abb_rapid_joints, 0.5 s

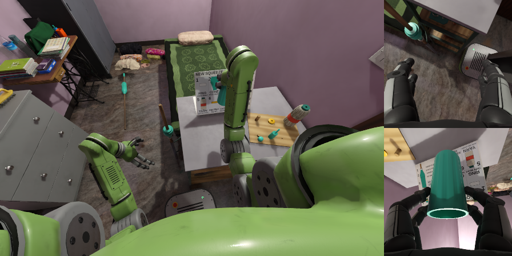R joints 8 3 49 98 105 153 33, 560 -312 1153, 53 -25 -81, 41 91 -1, 60, tips 19 -39 146, 18 37 146, -18 34 146, -18 -35 146. L joints 15 -27 41 106 142 154 131, 388 173 942, 14 -39 -91, -95 -32 -1, 126, tips 18 74 147, 18 -74 147, -18 -74 147, -18 74 147. Torso joints 769. Base. Camera 99 -16 1600, 50 -12 -86, -23 -97 0
T_ROB_R: MoveAbsJ [8.5,3.5,48.7,97.7,104.6,153.4,33.4], vmax, fine, tool0;
T_ROB_R: g_MoveTo 60.2;
T_ROB_R: Set_thumb [19.0,-38.8,145.8];
T_ROB_R: Set_index [18.4,37.5,145.8];
T_ROB_R: Set_middle [-18.4,34.1,145.7];
T_ROB_R: Set_ring [-18.4,-35.5,145.9];
T_ROB_L: MoveAbsJ [15.2,-27.2,41.4,105.6,141.8,154.3,130.5], vmax, fine, tool0;
T_ROB_L: g_MoveTo 126.1;
T_ROB_L: Set_thumb [18.4,74.0,146.6];
T_ROB_L: Set_index [18.4,-74.1,146.5];
T_ROB_L: Set_middle [-18.4,-74.1,146.5];
T_ROB_L: Set_ring [-18.4,74.1,146.5];
Set_torso [768.6];
Set_base [0.0,0.0,0.0];

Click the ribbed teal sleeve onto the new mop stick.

T_ROB_R: MoveAbsJ [-9.1,7.4,45.9,94.7,105.7,149.9,39.3], vmax, fine, tool0;
T_ROB_R: g_MoveTo 45.7;
T_ROB_R: Set_thumb [18.5,0.4,131.4];
T_ROB_R: Set_index [18.4,-17.0,119.9];
T_ROB_R: Set_middle [-18.4,-17.9,119.5];
T_ROB_R: Set_ring [-18.4,17.4,120.0];
T_ROB_L: MoveAbsJ [15.3,-27.1,40.8,105.8,142.4,153.7,130.9], vmax, fine, tool0;
Set_torso [770.7];
Set_base [0.0,0.1,0.0];
